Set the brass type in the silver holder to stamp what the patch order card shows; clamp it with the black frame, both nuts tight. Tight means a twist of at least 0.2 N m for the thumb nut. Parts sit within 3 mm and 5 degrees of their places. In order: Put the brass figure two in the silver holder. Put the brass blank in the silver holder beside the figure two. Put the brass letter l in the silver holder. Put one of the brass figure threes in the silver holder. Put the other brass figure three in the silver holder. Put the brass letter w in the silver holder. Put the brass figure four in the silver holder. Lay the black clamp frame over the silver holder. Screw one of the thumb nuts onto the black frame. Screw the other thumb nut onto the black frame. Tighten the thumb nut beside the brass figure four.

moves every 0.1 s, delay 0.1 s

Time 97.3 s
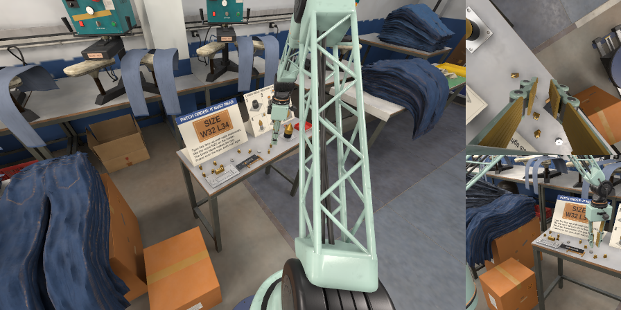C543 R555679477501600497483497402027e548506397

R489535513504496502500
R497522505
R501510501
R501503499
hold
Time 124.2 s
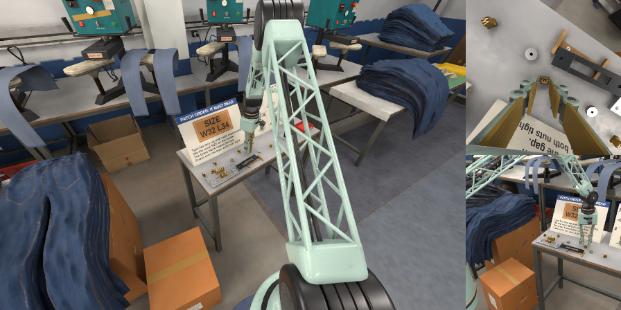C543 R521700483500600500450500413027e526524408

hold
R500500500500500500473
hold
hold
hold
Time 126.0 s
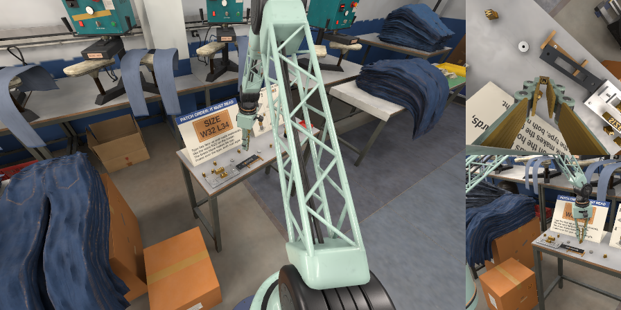C543 R512689471500600501473501404014e518509398

R459499445498471500500
R459500445498470500500
R459500445497470501500
R460500446497471501500
R461500447497472501500
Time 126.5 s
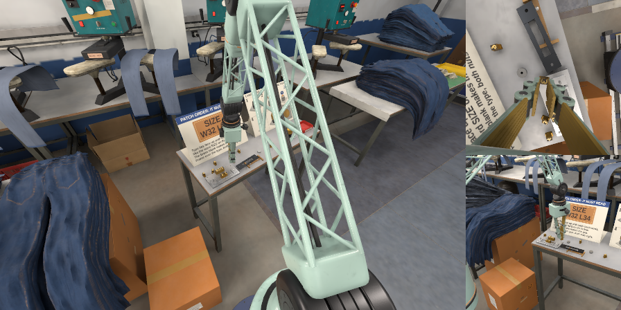C543 R490689442501600502526502403014e502499387

R465500453498474501500
R471501461498479501500
R482505475497487501500
R491510488498493501500
R498514497
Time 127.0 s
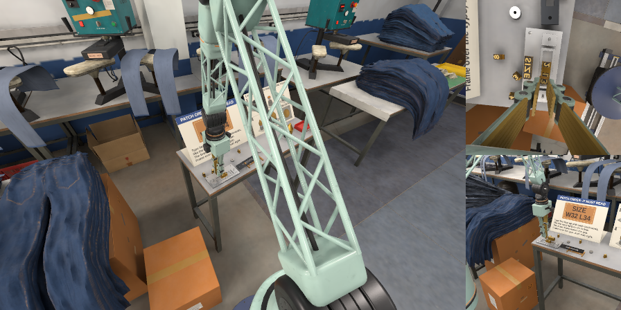C543 R475690423501600501559501419014e491496381

R500514500
R500509501
R500503501
hold
hold
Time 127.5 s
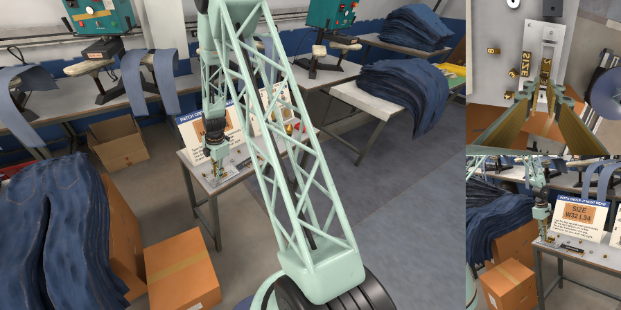C543 R475695422500600500560500420014e490499384

R501500500
R502501500
R501502501
R501503501
R500504500
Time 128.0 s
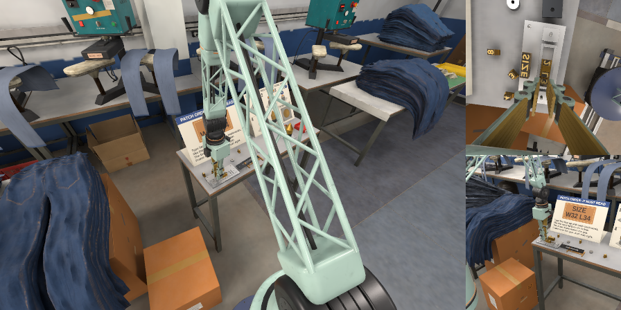C543 R476695423500600500560500420014e490500384

R500506500
R500506500
R500504500
hold
hold
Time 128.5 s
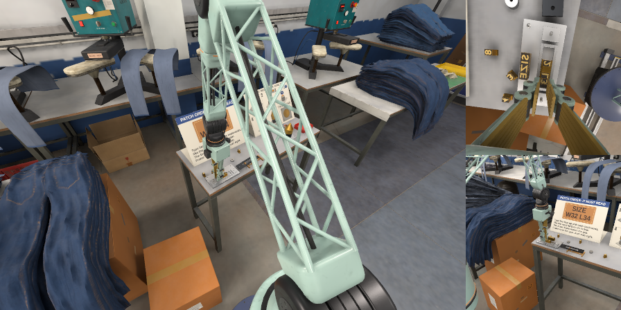C543 R476697423500600500560500420014e490502386

R500501500500500500510
R500501500500500500508
hold
hold
hold
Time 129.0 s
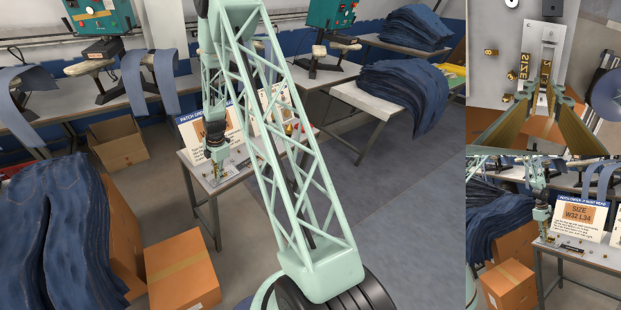C543 R476697423500600500560500420014e490501386

hold
hold
hold
R500496500
R500490500
R499485500500502500504
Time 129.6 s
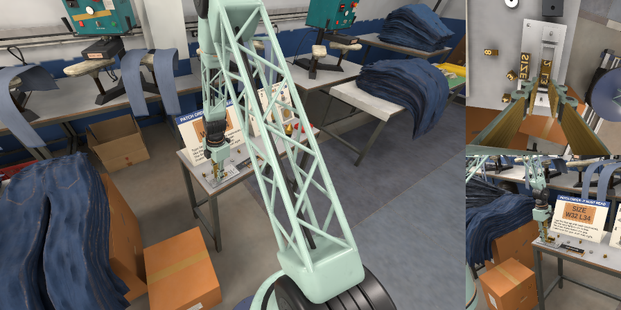C543 R476697423500600500560500420023e490500384

R498486502499504500500
R494491509499511500500
R488496518500523500500
R482499525500533500500
R479500529500538500500
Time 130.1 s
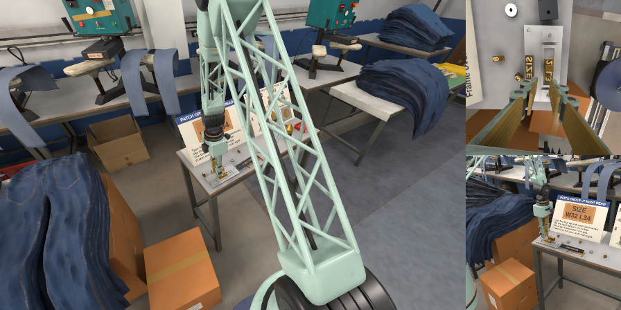C543 R472691428500600500539500408027e489499384

R480501529500536500500
R484501522500529500500
R489501515501519500500
R495504507502509501500
R499505501
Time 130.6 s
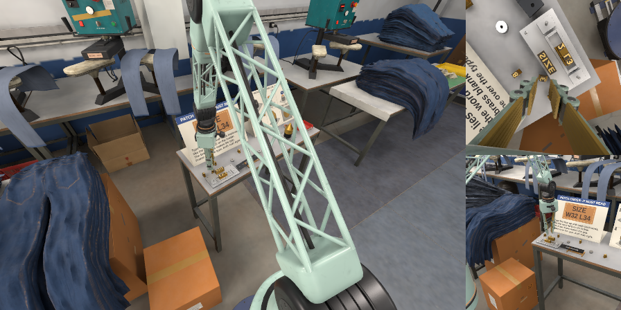C543 R464692439501600499488499401027e485505386

R500504499
hold
R500500500500500500500
hold
hold
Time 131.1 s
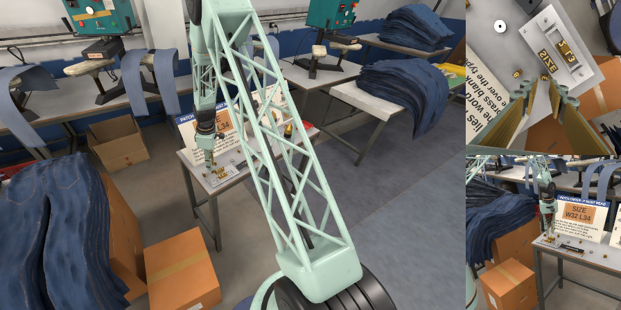C543 R464693439500600500487500401027e485505387

R500506500
R500513499500499500500
R500515499
R500512499
R500507500
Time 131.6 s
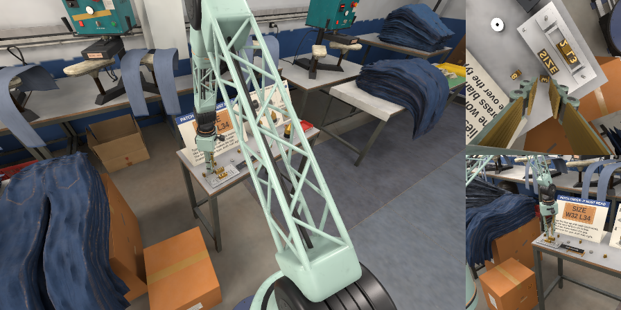C543 R464697439500600500488500401027e485508388

R500505500
R500502500
R500501500500500500473
hold
hold
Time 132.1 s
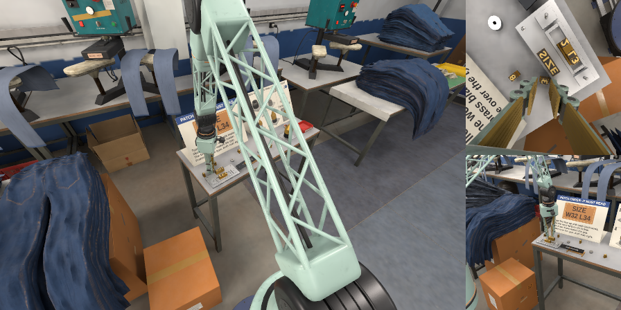C543 R464700439500600500488500401027e484510390

hold
hold
hold
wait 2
R500493500
R500486500
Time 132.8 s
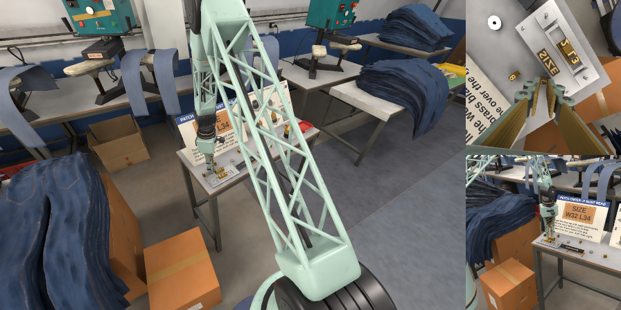C543 R464700439500600500488500401014e484510390

R500475500
R501471500500502500500
R505478499500511500500
R509490498499521500500
R512499499499532500500
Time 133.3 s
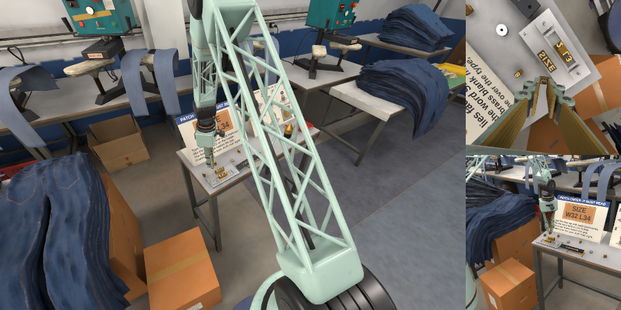C543 R465688439500600501482501402014e487501385

R515500497499540500500
R518500497500543500500
R518500497500543499500
R518500497500543499500
R517500497499544499500
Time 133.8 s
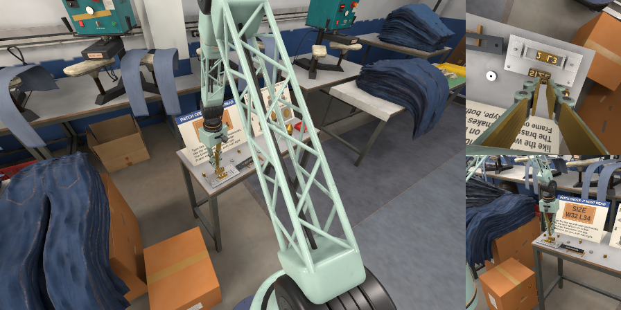C543 R473688437499600500418500443014e493499385

R518500497499544499500
R517500497500544500500
R517500497500544500500
R518500497500543499500
R518499497500543499500
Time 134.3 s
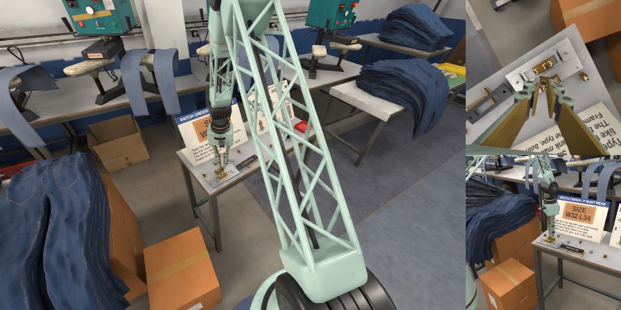C543 R482688436499600500401499513014e498498385

R516500497500542499500
R515499497500538500500
R513501498499531500500
R508506498499520499500
R503512499500509499500
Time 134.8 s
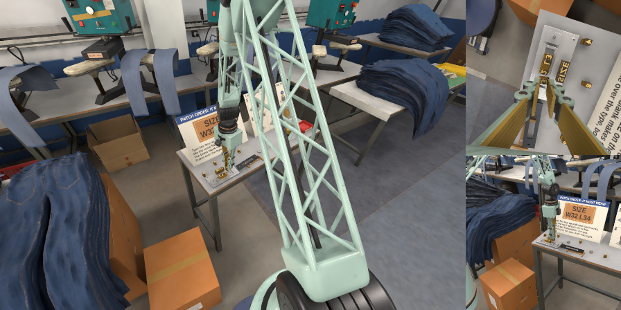C543 R490688434500600500433500574014e503497386

R500514500
R500511500
R500507500500500500500
hold
hold
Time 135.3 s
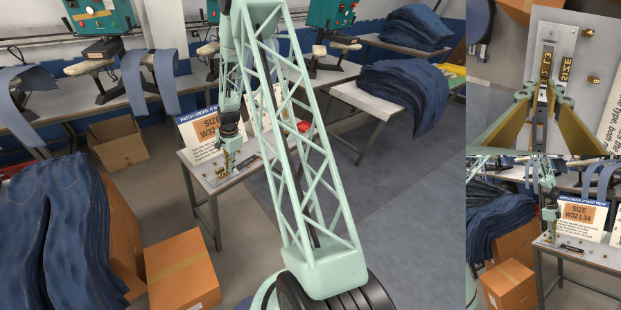C543 R491694434501600500440501580014e503501389

hold
R498500499500501500500
R497501498
hold
R499503499
